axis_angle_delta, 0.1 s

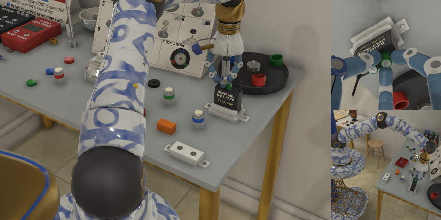R 645 -40 885, -1 1 -100, 96 29 0, 15, tips 0 -15 147, 14 8 146, -13 8 146. Base. Camera -333 -242 1507, 75 29 -59, 35 -94 -1

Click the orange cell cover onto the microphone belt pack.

rotation: 0.98 -0.19 0.01 0.1; gripper: 2.0; thumb: 0.0 -0.3 0.0; index: 0.2 0.1 0.0; middle: -0.2 0.2 0.1
base: 0.0 0.0 0.0
